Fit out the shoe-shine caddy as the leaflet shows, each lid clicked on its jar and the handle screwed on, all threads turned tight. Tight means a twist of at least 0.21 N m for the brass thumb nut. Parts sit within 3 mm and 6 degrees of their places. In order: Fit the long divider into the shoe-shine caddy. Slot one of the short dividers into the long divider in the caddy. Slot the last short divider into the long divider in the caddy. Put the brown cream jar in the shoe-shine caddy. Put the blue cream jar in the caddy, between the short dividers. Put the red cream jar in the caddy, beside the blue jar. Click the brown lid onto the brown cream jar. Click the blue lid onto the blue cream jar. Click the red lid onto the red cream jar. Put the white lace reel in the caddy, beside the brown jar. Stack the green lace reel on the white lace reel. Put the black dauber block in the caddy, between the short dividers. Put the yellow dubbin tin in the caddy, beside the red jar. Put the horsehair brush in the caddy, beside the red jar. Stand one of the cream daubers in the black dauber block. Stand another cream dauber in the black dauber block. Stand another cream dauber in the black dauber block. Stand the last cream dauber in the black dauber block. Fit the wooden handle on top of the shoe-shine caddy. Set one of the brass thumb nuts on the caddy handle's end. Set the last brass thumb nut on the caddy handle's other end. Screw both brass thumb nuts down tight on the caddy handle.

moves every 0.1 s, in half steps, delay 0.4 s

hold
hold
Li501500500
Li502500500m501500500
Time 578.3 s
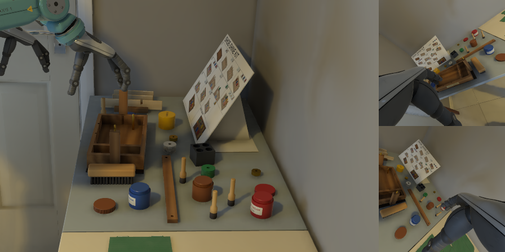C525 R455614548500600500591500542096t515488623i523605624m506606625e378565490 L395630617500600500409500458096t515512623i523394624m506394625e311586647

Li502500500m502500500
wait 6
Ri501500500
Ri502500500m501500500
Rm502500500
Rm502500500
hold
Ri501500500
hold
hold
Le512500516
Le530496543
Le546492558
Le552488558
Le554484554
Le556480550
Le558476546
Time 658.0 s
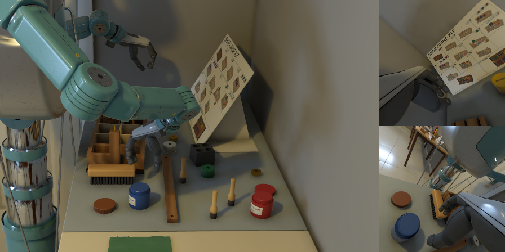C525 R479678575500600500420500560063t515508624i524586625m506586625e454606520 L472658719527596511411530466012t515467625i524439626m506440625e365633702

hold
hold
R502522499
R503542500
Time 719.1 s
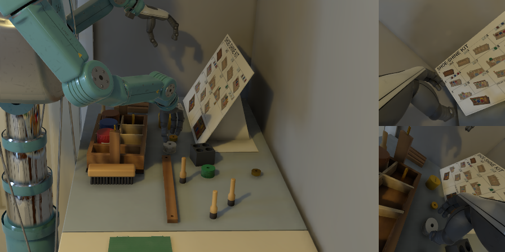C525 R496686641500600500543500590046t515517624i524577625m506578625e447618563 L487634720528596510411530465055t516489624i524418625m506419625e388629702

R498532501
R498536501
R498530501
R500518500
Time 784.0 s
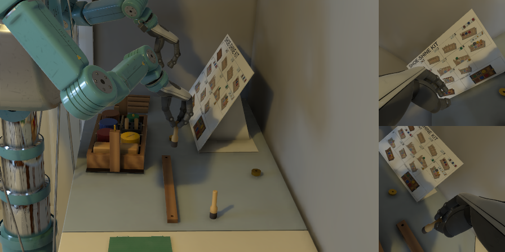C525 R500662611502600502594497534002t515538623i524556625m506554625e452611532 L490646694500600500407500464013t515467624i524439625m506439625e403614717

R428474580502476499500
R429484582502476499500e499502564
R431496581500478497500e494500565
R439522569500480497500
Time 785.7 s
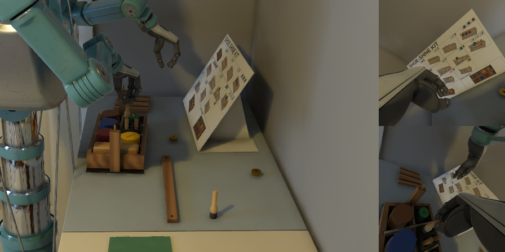C525 R461664654504600505571494570002t515538623i524555625m506554625e447617561 L490647694500600500407500464013t515467624i524439625m506439625e403614717

R500510500
hold
hold
hold
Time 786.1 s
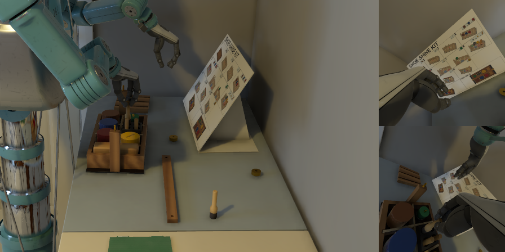C525 R462666654508600505571491570002t515538623i524555625m506554625e446618561 L490647694500600500407500464013t515467624i524439625m506439625e403614717

R500520500
R500540500
R498548501e491506504
R501542502t502507498i498494498m500497499
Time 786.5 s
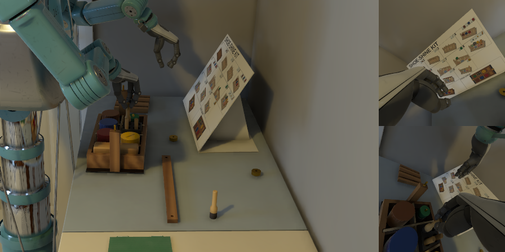C525 R462667654508600505571491570002t515538623i524555625m506554625e445618561 L490646694500600500407500464013t515467624i524439625m506439625e403614717

R503524500t501502499i499498499m500499499
R500508500t500499500i500501500m500501500
Ri500501500m500502500
Rt500498500i500502500m500502500
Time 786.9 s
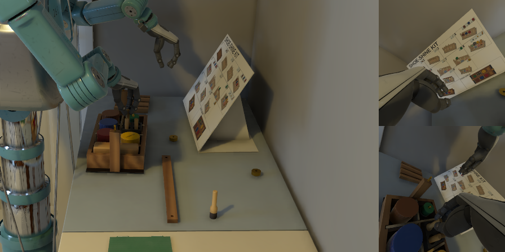C525 R461674654508600505571491570002t515538623i524555625m506554625e444619561 L490647694500600500407500464013t515467624i524439625m506439625e403614717

Rt500498500i500502500m500503500
hold
hold
Ri500502499m500502500
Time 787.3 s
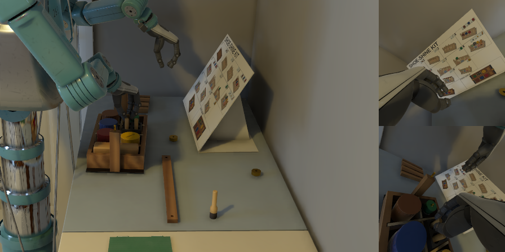C525 R462677654508600505571491570005t515537624i524557626m506556625e443620562 L490646694500600500407500464013t515467624i524439625m506439625e403614717

Rt500499501i500501500
Rm500502501
Rt500499501
Ri499500500
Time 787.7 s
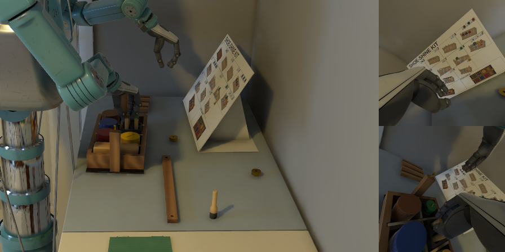C525 R462677654508600505571491570009t515535624i524559626m506558625e443620562 L490646694500600500407500464013t515467624i524439625m506439625e403614717

R500496500t500497500i499502500m500502500
R500476497t500495500i500504500m500504500
R504454492500504500500i500504500
R520452470500512500500
R538462444501522502500e516494455
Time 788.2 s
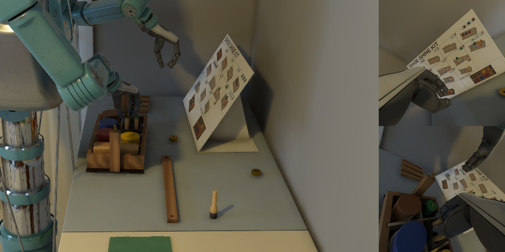C525 R462677654508600505571491570012t515533625i524560626m506561626e443620562 L490646694500600500407500464013t515467624i524439625m506439625e403614717

R549478422501530504500e512496443
R556492412501536504500e504500436
R557502406500536503500e499502436
R558504405500536503500e497498440
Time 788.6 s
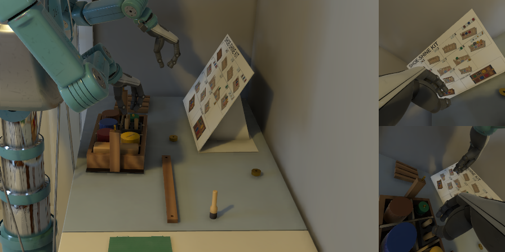C525 R464669650508600505575491565021t515529625i524565625m506565626e445619559 L490647694500600500407500464013t515467624i524439625m506439625e403614717

R560504407500538503500e495496444
R560506407500538503500e496494448
R558506408500536503500e497492450
R558506405500536503500e496490452
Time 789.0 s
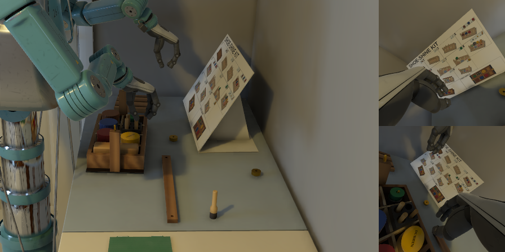C525 R476667630506600504589493544021t515529625i524565625m506565626e446619546 L490647694500600500407500464013t515467624i524439625m506439625e403614717

R558506405500538503500e496490458
R560506407500538503500e496490462
R560506407500536503500e499488466
R560506407500536503500e501486469
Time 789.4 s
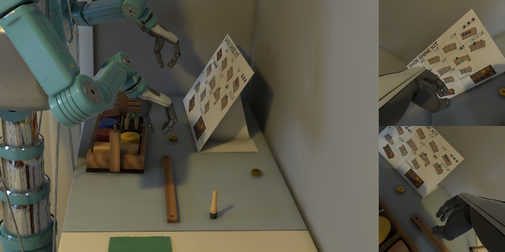C525 R489668610505600503598495518021t515529625i524565625m506565626e445617534 L490647694500600500407500464013t515467624i524439625m506439625e403614717

R560504407498536501500e503486475
R558504408498536501500e504486479
R558504405500538503500e508486484
R557506406500538503500
